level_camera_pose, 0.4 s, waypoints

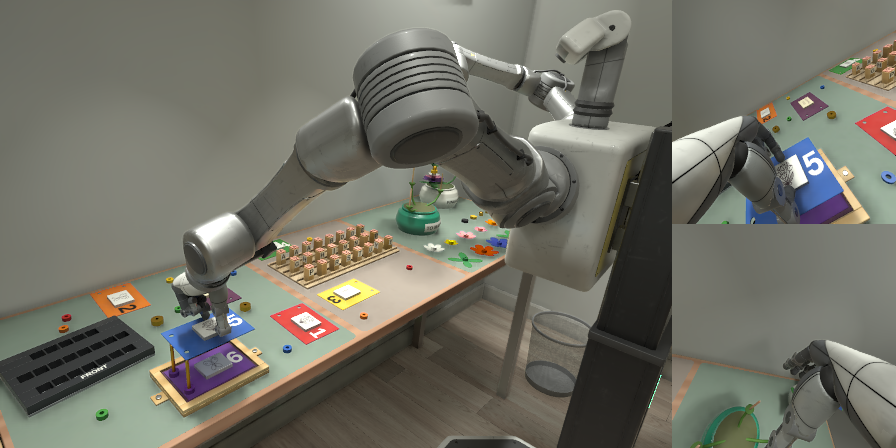R 290 251 1464, 0 100 0, -31 0 95, 104, tips 9 -10 133, 25 112 135, 7 113 135, -11 113 131. L -197 465 685, 10 99 10, 70 0 -71, 23, tips 15 -22 122, 18 -74 124, 7 -48 68, -11 -46 61. Base. Camera 569, 2 36 93, 100 -5 0
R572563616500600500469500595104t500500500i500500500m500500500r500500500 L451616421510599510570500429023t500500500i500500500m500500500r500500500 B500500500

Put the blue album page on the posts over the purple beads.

L450617421510599510570500429007t500490498i501509497r500501501
